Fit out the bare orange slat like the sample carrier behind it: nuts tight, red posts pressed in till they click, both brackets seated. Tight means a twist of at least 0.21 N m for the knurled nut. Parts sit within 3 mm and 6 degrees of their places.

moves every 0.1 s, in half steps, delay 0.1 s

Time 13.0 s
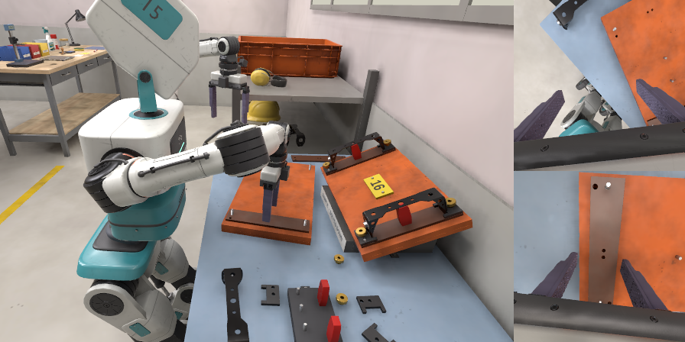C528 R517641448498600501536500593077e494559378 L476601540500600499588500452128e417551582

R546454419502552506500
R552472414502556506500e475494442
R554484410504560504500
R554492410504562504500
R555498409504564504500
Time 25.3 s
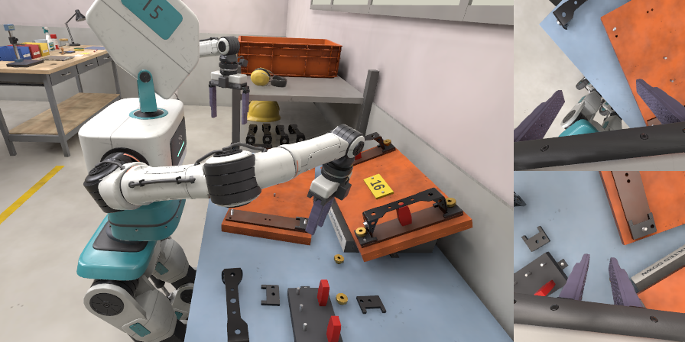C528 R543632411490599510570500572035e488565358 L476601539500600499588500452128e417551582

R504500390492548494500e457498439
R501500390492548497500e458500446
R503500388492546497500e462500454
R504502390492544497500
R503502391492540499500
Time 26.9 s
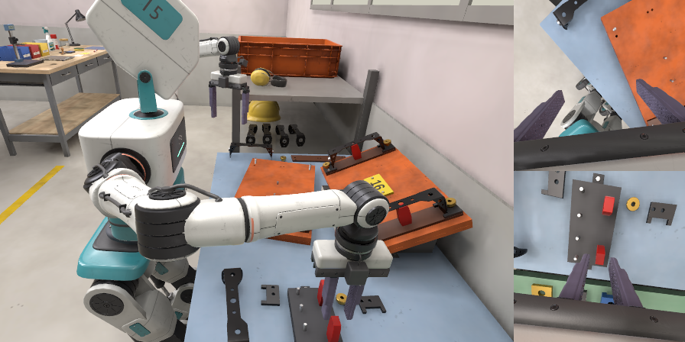C528 R545637355500600500600500504035e472569337 L476601539500600500588500452128e417551582

hold
R500508500
R503520500e503498503
R503538500500498500500
R503548500
R500544500
R500530500
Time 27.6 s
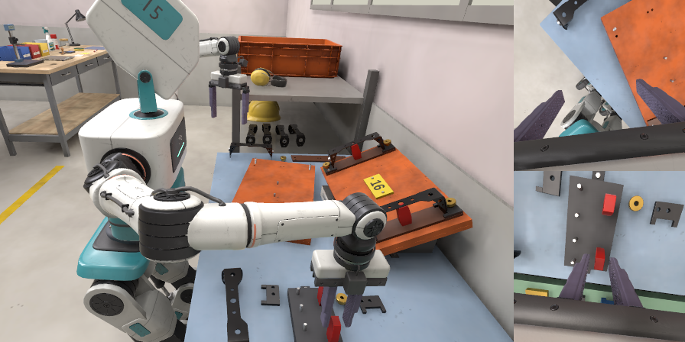C528 R545646355500600500600500505035e473571337 L476601539500600500588500452128e417551582

R500514500
hold
R500500500
R500500500500500500465
hold
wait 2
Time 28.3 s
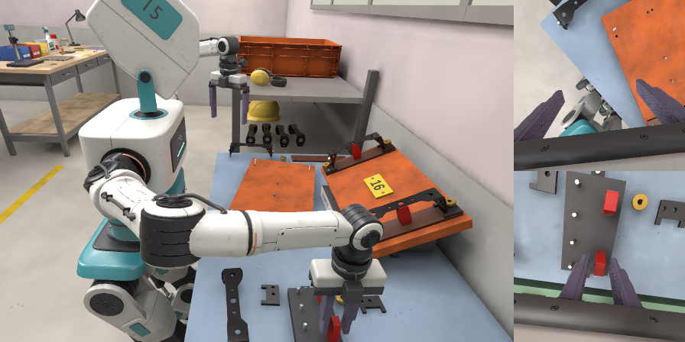C528 R545649355500600500600500505034e473572337 L476601539500600500588500452128e417551582

hold
hold
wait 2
R500496500
R500488500
R500474500
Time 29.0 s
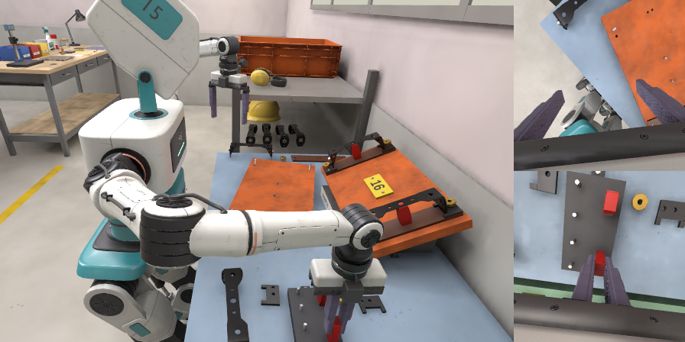C528 R545648355500600500600500505015e473572337 L476601539500600500588500452128e417551582

R498458504500498500500
R495434518500488500500
R489418536500478500500
R481426563500472500500
R474446582500468503500e500468516
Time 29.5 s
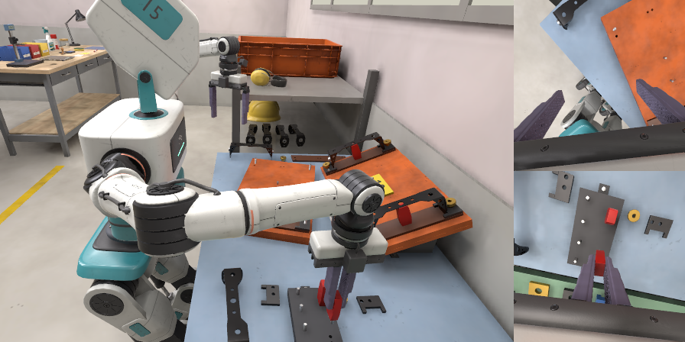C528 R543631363501600500598499519015e471566338 L476601539500600500588500452128e417551582

R470466593500466503500e507472520
R470480599501464501500e510478520
R468490600501462501500
R470494602500460500500
R470498602500460500500
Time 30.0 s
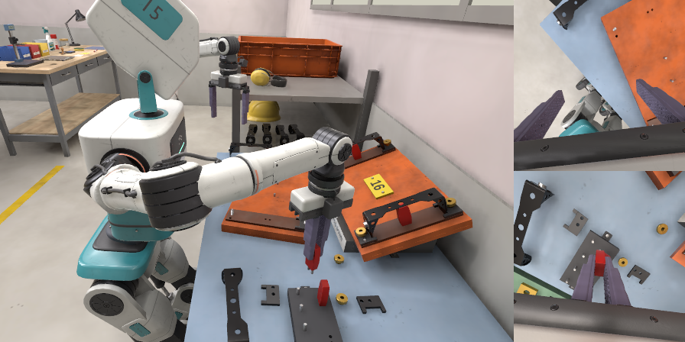C528 R534625389500600499585500552015e475560344 L476601539500600500588500452128e417551582

R468500603501460501500
R467500601501458501500e527484540
R468500600503458500500e527482546
R470500602503460500500e528486550
R470502602501460501500e531490556
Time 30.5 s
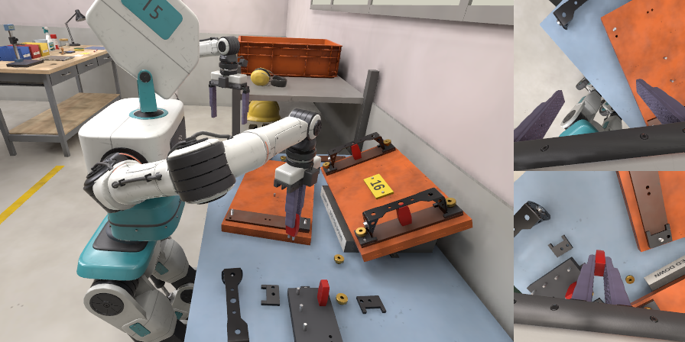C528 R526625417500600500559500581015e483556356 L476601539500600500588500452128e417551582

R470500602500462500500e530490561
R468502600500464500500e528492566
R468508600501466501500e528496568
R471514595503470500500e525500568
R477526576501476499500
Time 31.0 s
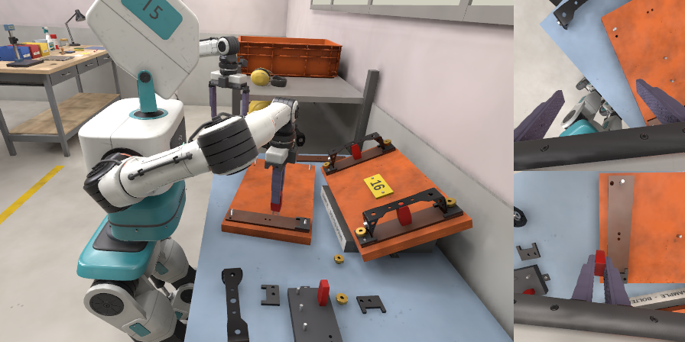C528 R517627445500600499529501596015e491554375 L476601539500600500588500452128e417551582

R482534556501482499500
R491530532503490500500
R496522511501494501500
R500512503
hold
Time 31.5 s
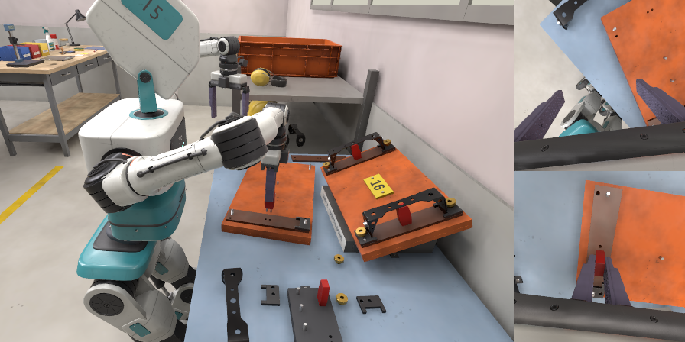C528 R515634453500600500519500598015e494557382 L476601539500600500588500452128e417551582

hold
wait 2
R499508499
R499518499
R500526500
R499530501
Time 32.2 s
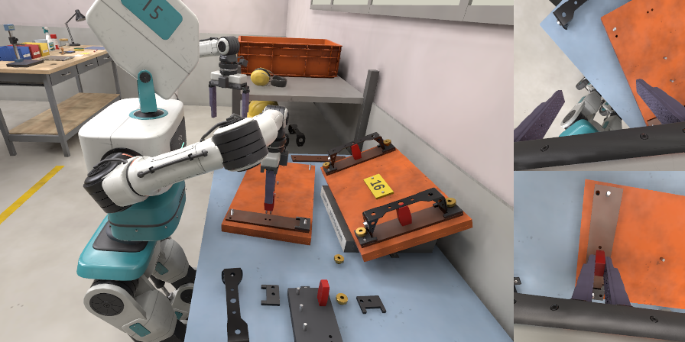C528 R514636453500600500519500598015e495558382 L476601539500600500588500452128e417551582

R499526501
R500518500
R500512500
R500508500
hold
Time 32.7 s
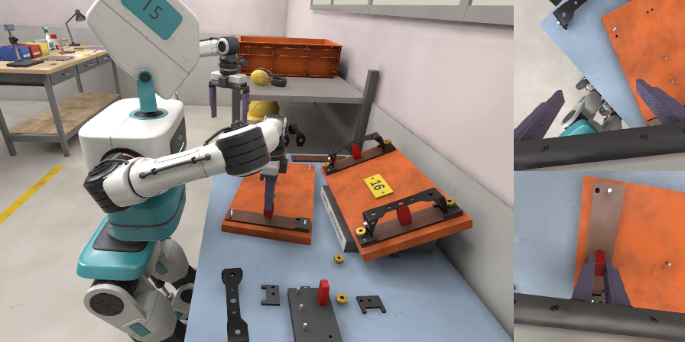C528 R514642453500600500519500598015e496561382 L476601539500600500588500452128e417551582

hold
hold
R500502500
R500506500
R500512500
R500516500
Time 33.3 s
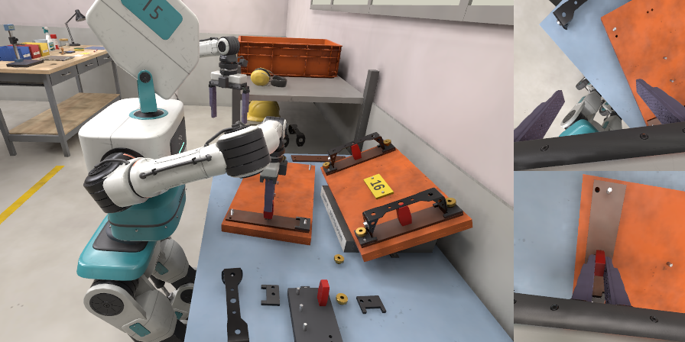C528 R514643453500600500519500598015e496561382 L476601539500600500588500452128e417551582

R500518500e500500503
R500520500
R500524500
R500528500
R500530500
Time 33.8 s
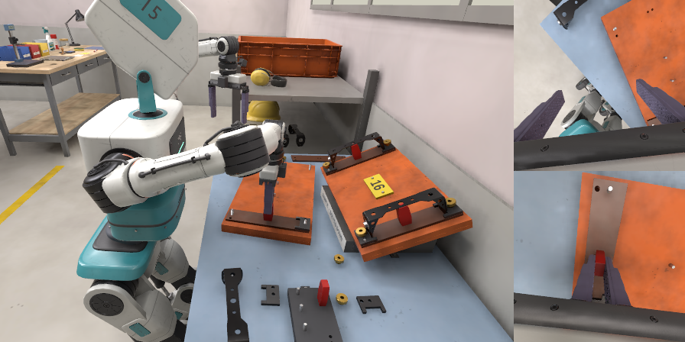C528 R514645453501600500519500598015e496561382 L476601539500600500588499452128e417551582

R500532500
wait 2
R500528500
R500522500
R500512500
R500504500
R500500500
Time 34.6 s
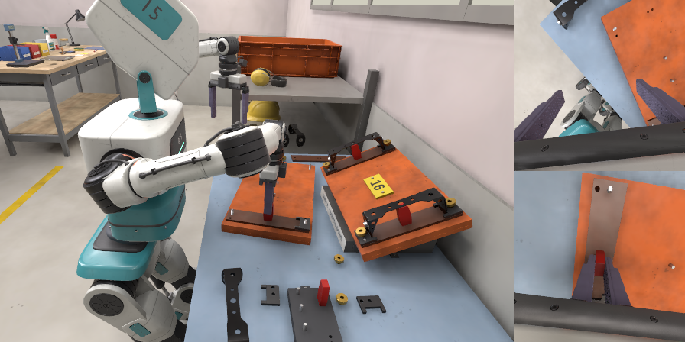C528 R514645453501600500519500598015e496561382 L476601539500600500588500452128e417551582

R500496500
hold
hold
R500500500
R500502500
hold
hold
R500504500500500500513
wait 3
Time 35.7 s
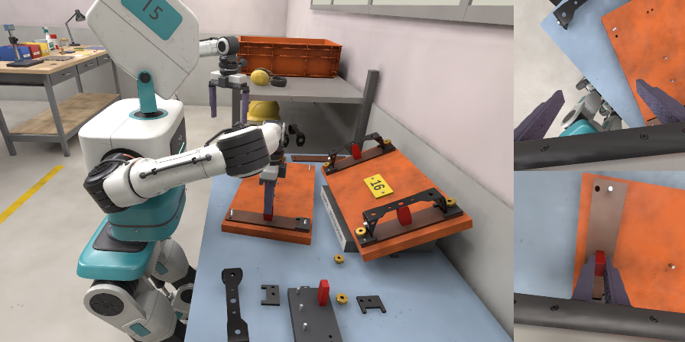C528 R514645453501600500519500598015e496561382 L476601539500600500588500452128e417551582

hold
hold
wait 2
R500490500
R500476500500500500540
R500454497500500500540
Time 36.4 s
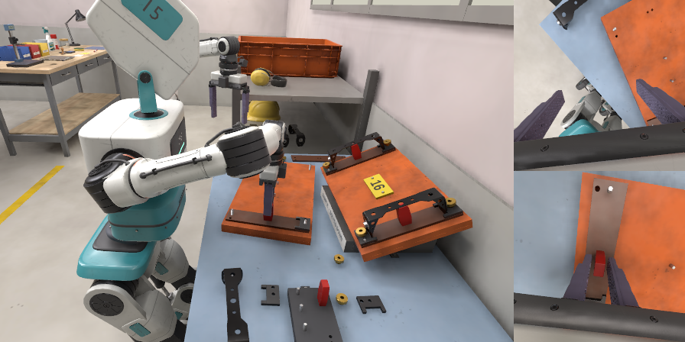C528 R514644453500600500519500598028e495560382 L476601539500600500588500452128e417551582

R501438489500500500540
R501442456500498500540
R502456424500494500528e472484429
R500476404500494503500e467494414
R499490397499494501500e464506411
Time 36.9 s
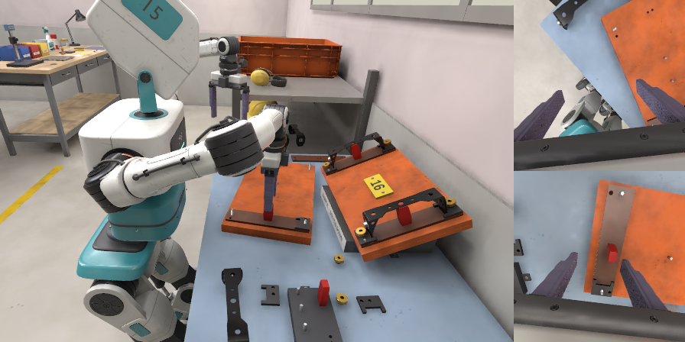C528 R515630441501600501516499599077e489556368 L476601539500600499588500452128e417551582

R501496395499494501500e461514414
R501500395499492501500e457518418
R501504395499492501500e454522421
R502508397497494500500e451526426
R501518398497494500500e450532432
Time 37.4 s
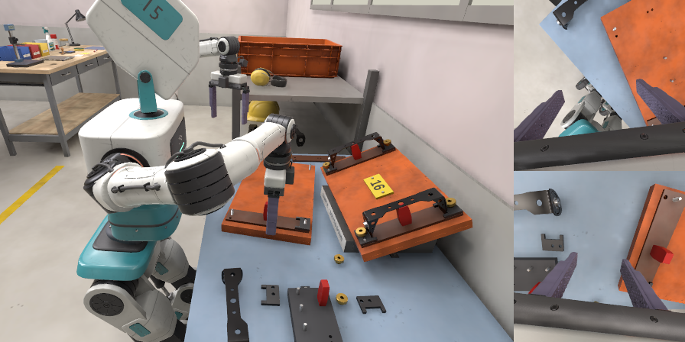C528 R515630412500600501510499600077e476562344 L476601539500600499588500452128e417551582

R502530402499492501500e451536439
R501546411499492501500
R502560426
R500564452499496499500
R500560473499496499500
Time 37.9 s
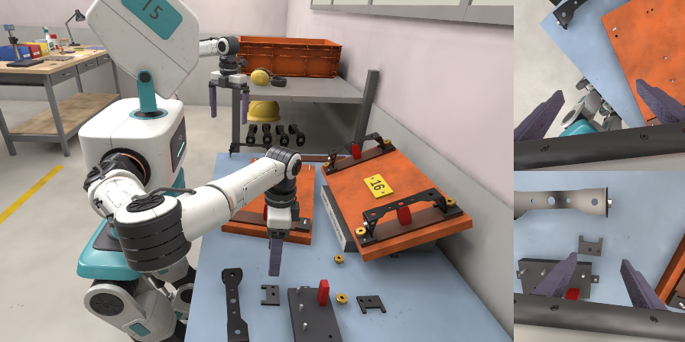C528 R515642389500600501504499600077e465573331 L476601539500600499588500452128e417551582

R501544489
R500526497
R500512500
R500504500500500500500
hold
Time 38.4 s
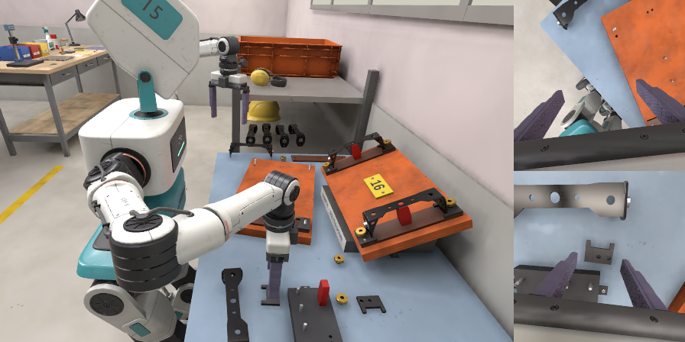C528 R515651386500600500502500600077e465575330 L476601539500600500588500452128e417551582

hold
hold
R501510499500498500500
R501522499
R501538499
R501548499e510510505
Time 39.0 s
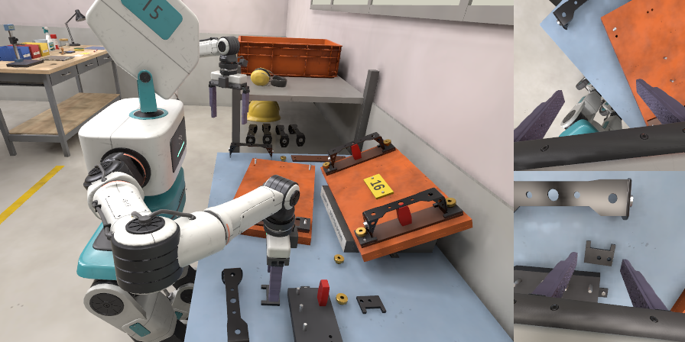C528 R515655386500600500501500600077e466577330 L476601539500600500588500452128e417551582

R501542499e505504503
R500530500e504506502
R500514500
R500504500
hold
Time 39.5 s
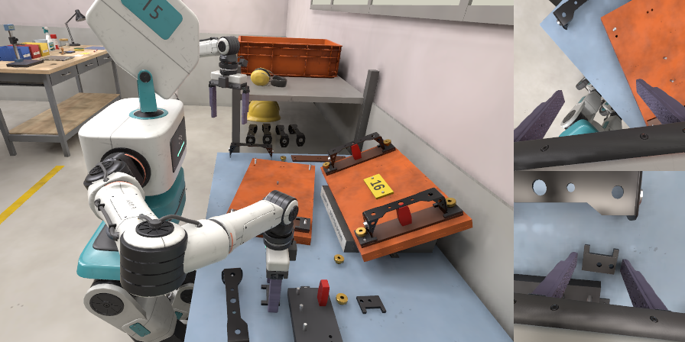C528 R515662386500600500501500600077e467578331 L476601539500600500588500452128e417551582

hold
R500500500500500500460
R500500500500500500460
R500500500500500500460
R500500500500500500460
R500500500500500500460
R500500500500500500490
R500500500500500500490
R500500500500500500490
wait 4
R500494500
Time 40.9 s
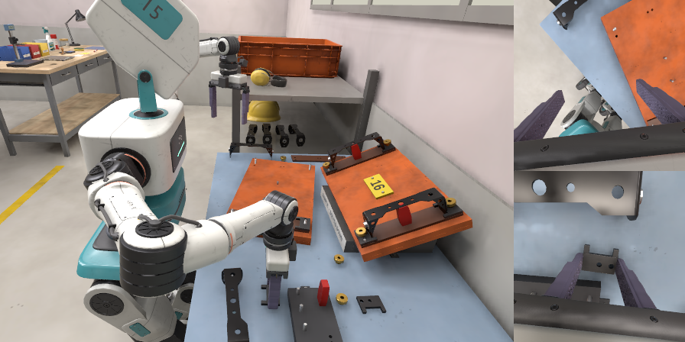C528 R515662386500600500501500600058e467578331 L476601539500600500588500452128e417551582

R500486500500502500500
R498464504500518500500
R495442510500538500500
R491430524500556500500
R485430537500570500500
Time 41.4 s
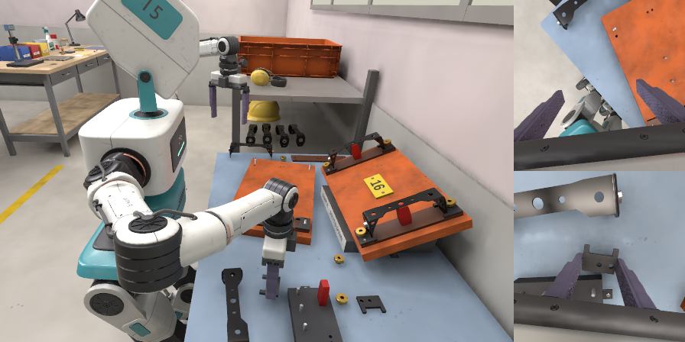C528 R514651389501600500528500596058e466575331 L476601539500600500588500452128e417551582

R480442547499574501500e516464521
R478456554501576501500e518460527
R477470558501576501500e519464528
R477478558500576500500e522466531
R477484558500576500500e523470533
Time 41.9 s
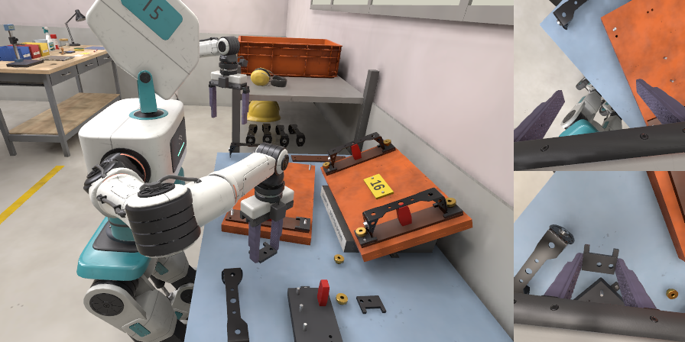C528 R508640403500600499584500554058e472565339 L476601539500600500588500452128e417551582

R477490558501576499500e522472534
R478494557501576499500e520470535
R478494557503576500500e519470537
R477498555501576501500e520468544
R477500555500576500500
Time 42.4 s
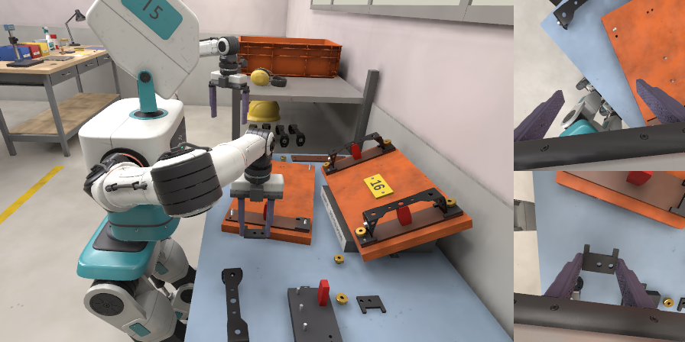C528 R502638419500600499599500485058e478556350 L476601539500600500588500452128e417551582

R477498558501576499500
R477498558501576499500
R477498558501576501500e511464557
R476500561501576501500
R475498562501576499500
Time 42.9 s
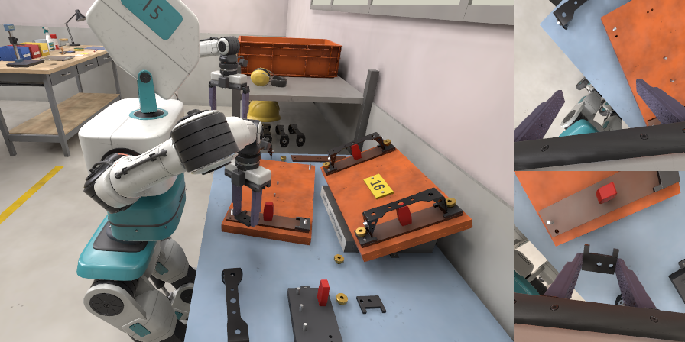C528 R495638435499600500564500423058e482546366 L476601539500600500588500452128e417551582

R473500564501576499500
R472500568500576500500
R472504570500574500500
R473510566501564499500e491470580
R477516555503552500500e490478567
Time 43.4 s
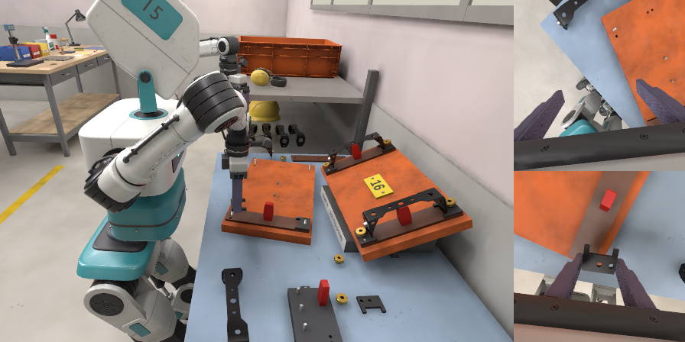C528 R488639453500600499500499400058e481537387 L476601539500600500588500452128e417551582

R485516534501536501500
R493514517500520500500
R498510507501510499500
hold
hold
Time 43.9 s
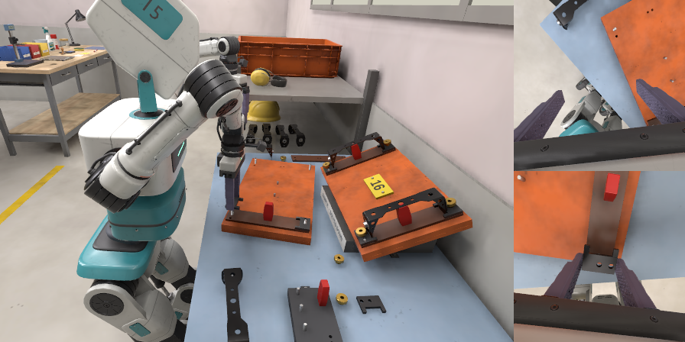C528 R486643459500600500481500402058e480536395 L476601539500600500588500452128e417551582

hold
hold
R503506500
R503514500
R501520501
R500522500
